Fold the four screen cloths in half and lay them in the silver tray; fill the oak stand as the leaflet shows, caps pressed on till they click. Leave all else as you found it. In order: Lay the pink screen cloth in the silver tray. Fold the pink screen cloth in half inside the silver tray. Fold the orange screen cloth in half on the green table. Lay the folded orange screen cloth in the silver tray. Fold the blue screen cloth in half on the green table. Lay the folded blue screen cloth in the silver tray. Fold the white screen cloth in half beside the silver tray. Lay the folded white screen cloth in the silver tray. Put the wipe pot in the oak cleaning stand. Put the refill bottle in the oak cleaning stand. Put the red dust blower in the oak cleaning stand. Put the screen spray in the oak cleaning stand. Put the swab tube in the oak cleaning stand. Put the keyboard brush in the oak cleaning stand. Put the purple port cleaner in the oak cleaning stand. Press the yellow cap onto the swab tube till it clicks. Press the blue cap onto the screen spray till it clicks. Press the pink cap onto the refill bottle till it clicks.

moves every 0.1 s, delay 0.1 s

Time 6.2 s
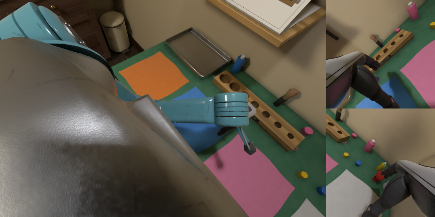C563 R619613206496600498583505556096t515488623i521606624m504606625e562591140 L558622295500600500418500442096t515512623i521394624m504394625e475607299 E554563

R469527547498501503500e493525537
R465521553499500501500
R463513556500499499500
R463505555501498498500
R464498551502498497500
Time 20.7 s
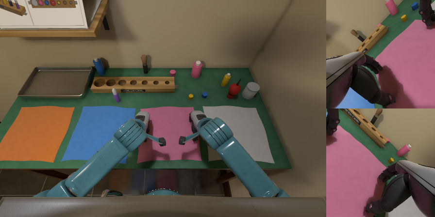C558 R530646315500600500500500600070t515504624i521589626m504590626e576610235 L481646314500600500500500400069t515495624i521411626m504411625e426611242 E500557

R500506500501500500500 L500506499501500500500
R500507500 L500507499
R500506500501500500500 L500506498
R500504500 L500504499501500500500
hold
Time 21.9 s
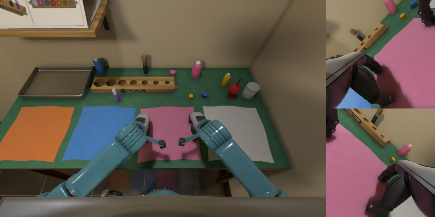C558 R530648315499600502500498600063t514508624i521584626m504587625e576611234 L481648314500600501500501400067t514494624i521412626m504412625e426611241 E500557

Rt502523497m500491499 Lt502479499i500512500m500507500
Rt501495500i500507500m500502501 Lt502471496i500515498m500510499
Rt500483501i500511500m500505501 Lt502475496m500508499
Rt499479501i500513500 Lt502483498i500506499m500507500
Rt499481500i500505499m500503500 Lt501496500i500502500m500506500
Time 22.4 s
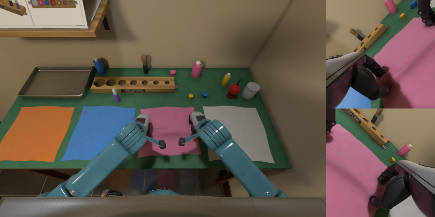C558 R530648316499600502500498600048t516519624i521582625m504582625e576611234 L481648314500600502500502400028t516470622i521430624m504423624e426611240 E500557

Rt499484500i500500501 Lt500503502i500500501m500505501
Rt499487500i500498500 Lt499504502
R500500500500500500500t500489500m500499500 L500500500t500502501m500505500
Rt500491500m500499500 Li500502500m500505500
Rt500496500 Lt499500500m500504500
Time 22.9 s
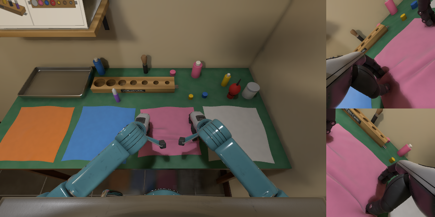C558 R530648316499600502500498600066t515502624i521583625m504583625e576611234 L481648314500600502500502400025t516470623i521431625m504428625e426611240 E500557

Rt500507500 Lt500499500i500502500m500503500
Rt500510500 Li500502500m500503500
Lt500500501i500501500
Rt500506500 Lt500501501
Rt500504500
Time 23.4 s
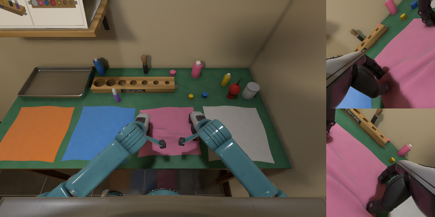C558 R530648316499600502500498600059t515509624i521583625m504583625e576611234 L481648314500600502500502400022t516469624i521433625m504431625e426611240 E500557

Lt500502500m500502500
Rt500503500
Rt500505500i500496500m500497500 Lt500499500i500502500m500502500
R500502500t500506500i500495500m500495500 L500502500t501487496i500509498m500506498
R500503499500500499500i500495500m500495500 Lt502475491i499516495m500510497
Ri500495500m500495500 L499502499t503471487i499519493m500512496
Rt500505500i500495500m500495500 Li500515494m500509497
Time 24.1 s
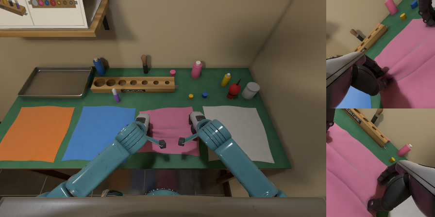C558 R530648316500600502500498600050t515513624i521578625m504578625e576611234 L481648314500600502500502400001t517456620i520442623m504439623e426611240 E500557

Ri500496500m500495500 L499501500499500500500t502480490i500515494m500508497
Rt500505500i500496500m500495500 Lt502480490i499516494
Ri500496500m500495500 Lt502479490i499517494m500508498
Rt500506500i500496500m500495500 Li499518493
Ri500496500m500495500 Lt502478489i499519492m501509497
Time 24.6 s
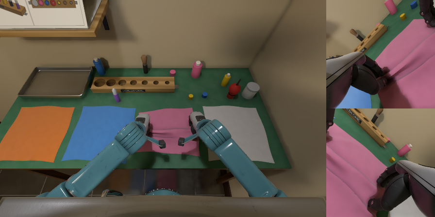C558 R530648316500600501500499600042t515514624i521571625m504571625e576611235 L481648314500600502500502400000t517455620i522442624m504442623e426611240 E500557

Rt500501500i500496500m500495500 Lt502477488i498520491m501509496
R501503501i500496500m500495500
Ri500496500m500494500
Ri500496500m500494500
Ri500496500m500494499 Lt504476488
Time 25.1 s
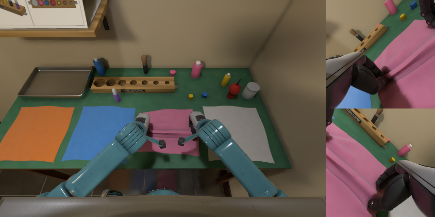C558 R530648316500600502500498600037t515513624i521565625m504564626e576611235 L481648314500600502500502400000t515455621i517441624m504444623e426611240 E500557

Ri500496500m500494499
Ri500496500m500494500 Lm500508497
Ri500496500m500495500 Li503521491
Ri500495500m500495500 Lt504476487m501509496
Ri500495500m500494500 Li503522491
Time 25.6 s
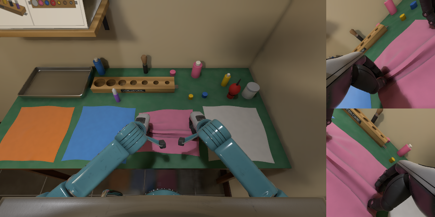C558 R530648316500600502500498600029t515513624i521559625m504555625e576611235 L481648314500600502500502400000t515455621i517441624m503444624e426611240 E500557

Ri500495500m500495500
Ri500495500m500494500
Ri500495500m500500499 Lt503475487m500509496
Ri500495499 Li500522490
Rt500506500m500498499
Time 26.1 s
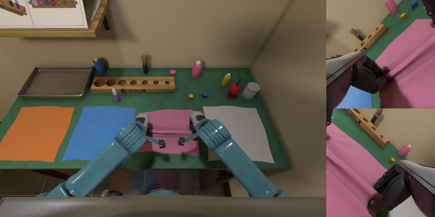C558 R530648316500600502500498600022t515514624i521551626m504551625e576611234 L481648314500600502500502400000t517455621i520442625m504445624e426611240 E500557

Rt501520497i499491496m500493498 Lt502474486
Rt502532492i498485492m500489495
Rt504540486i498480489m501487493
Rt504531488i498483491m502489495
Rt504530488
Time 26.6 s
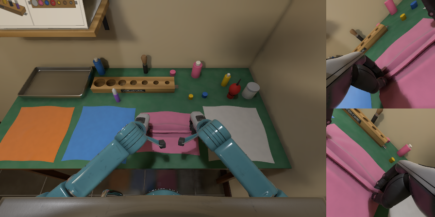C558 R530648316500600502500498600000t515529623i520542622m504544622e576611234 L481648314500600502500502400000t516455621i518441625m504445624e426611240 E500557

R500503499t504532488i498482490
Rt504533486
R500500499t504534486 L499500501500500500500
R500497499 L499496501
R500492500t504534486 L500491500i501523490
